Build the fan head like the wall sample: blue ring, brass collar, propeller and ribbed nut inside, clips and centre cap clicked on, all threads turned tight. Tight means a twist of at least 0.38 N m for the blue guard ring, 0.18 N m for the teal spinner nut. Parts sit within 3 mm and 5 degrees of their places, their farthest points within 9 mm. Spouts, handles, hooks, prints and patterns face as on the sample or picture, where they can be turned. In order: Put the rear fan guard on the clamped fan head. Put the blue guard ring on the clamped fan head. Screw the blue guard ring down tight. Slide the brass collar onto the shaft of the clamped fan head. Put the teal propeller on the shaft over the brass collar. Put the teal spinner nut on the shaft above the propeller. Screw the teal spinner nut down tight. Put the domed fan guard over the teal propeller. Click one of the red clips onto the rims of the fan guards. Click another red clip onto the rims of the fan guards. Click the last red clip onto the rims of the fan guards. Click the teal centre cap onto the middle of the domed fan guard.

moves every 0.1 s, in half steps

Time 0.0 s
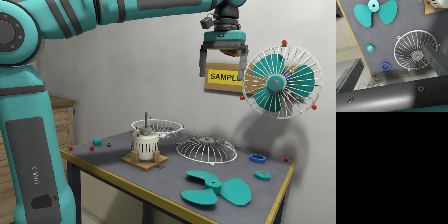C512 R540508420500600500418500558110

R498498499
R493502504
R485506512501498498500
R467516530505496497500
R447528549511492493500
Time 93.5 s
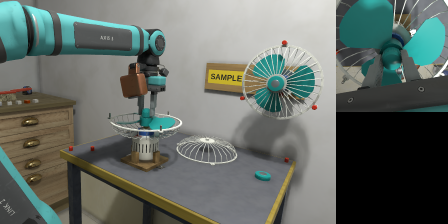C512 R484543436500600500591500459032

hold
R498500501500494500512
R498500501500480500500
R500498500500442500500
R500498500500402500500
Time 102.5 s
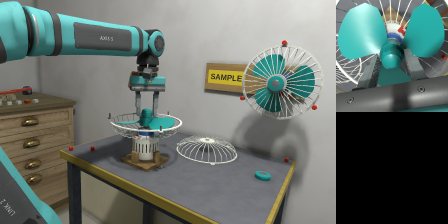C512 R484544436501600500405501469045

R500498500500356500500
R500500500501356502500
R500500500500358500500
R500500500498358501500
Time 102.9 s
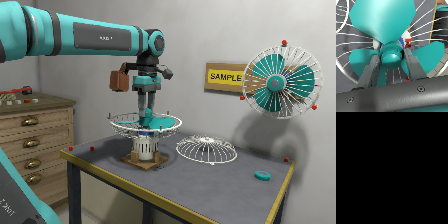C512 R484544436500600501468501405045

R499498498500358500500
R499498498498358501500
R499498498500366500493
R500498500500410500500
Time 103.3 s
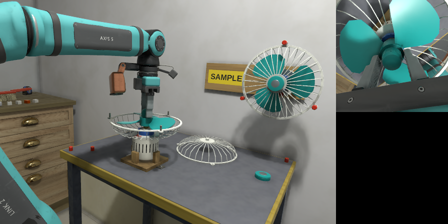C512 R484544436500600500547500412038

R500498500500468500493
R500498500500538500500
R498498501500590500493
R498498501500622500500
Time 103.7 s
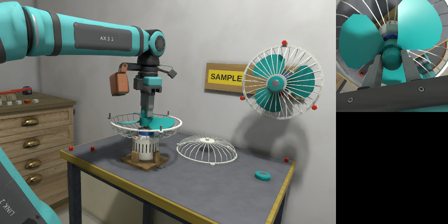C512 R484544436500600501545501411033

R498498501500634500493
R498498501500638500500
R498498501500638500500
R498498501500638500500
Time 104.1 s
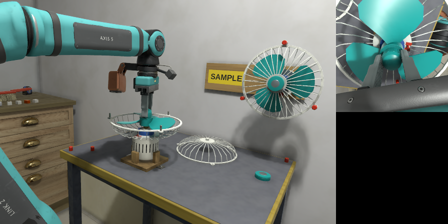C512 R484544436500600501469501405033

R498498501500638500500
R498498501500638500500
R498500501500638500500
R498500501501636502500
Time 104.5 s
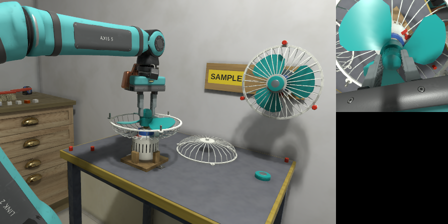C512 R484544436501600500410501456033

R498500501501636502500
R498500501500638500500
R498500501500638500500
R498500501501638502500
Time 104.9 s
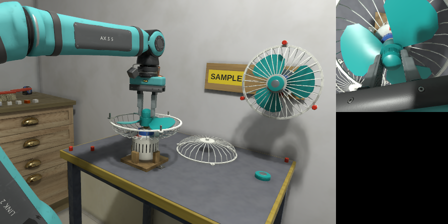C512 R484544436501600500406501533033

R498500501501636502500
R498500501500636500500
R498500501500636500500
R498500501502638499500
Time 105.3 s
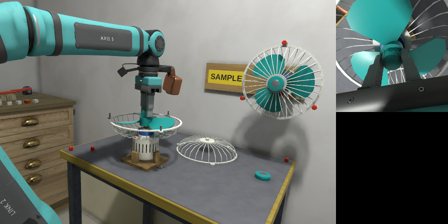C512 R484544436500600499449501586033

R498500501502638499500
R498500501502638499500
R498500501502638499500
R498500501500640500500
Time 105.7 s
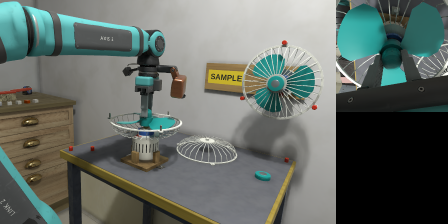C512 R484544436500600500532500595034

R500500500500636500500
R499500498501600502500
R499498498500558500500
hold
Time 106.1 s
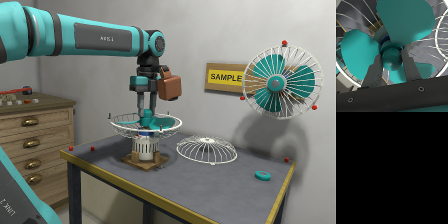C512 R484544436500600500580500561033

hold
R499498498500506500500
hold
R499498498500502500511
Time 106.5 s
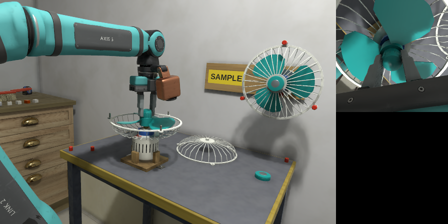C512 R484544436500600500581500558033

R499498498500496500500
R499498498500476500500
R499500498500446500500
R500500500500418500500
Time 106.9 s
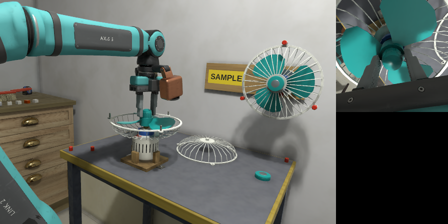C512 R484544436500600500570500572044

R500500500500398500500
R500498500500390500500
R499498498500386500500
R499498498500384500500
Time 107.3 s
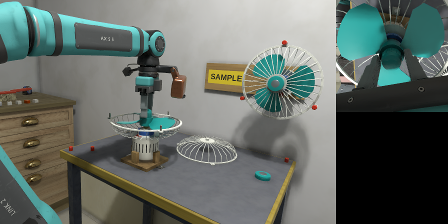C512 R484544436500600500513500599044

R499498498500384500500
R499492498500404500500
R499480498500440500500
R502466501502472499500
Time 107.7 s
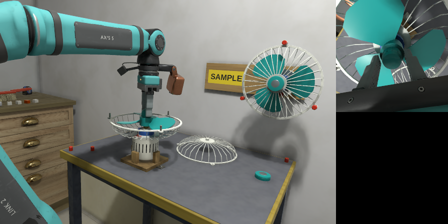C512 R484542436500600499463501593044

R509452504503488495500
R528450511506486490500
R551458520508478483500
R574476528511470478500
